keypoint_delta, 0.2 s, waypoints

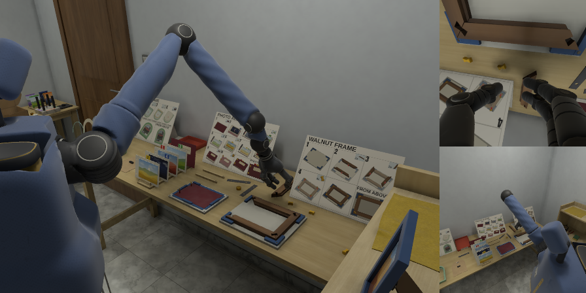R 241 779 1307, 39 89 23, -75 16 65, 38, tips 0 -31 177, 15 30 178, -15 30 178. Base. Camera 874, -2 41 91, 100 4 0

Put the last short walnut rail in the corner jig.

R540508578436530450426519453t500500500i500500500m500499499 B500500500
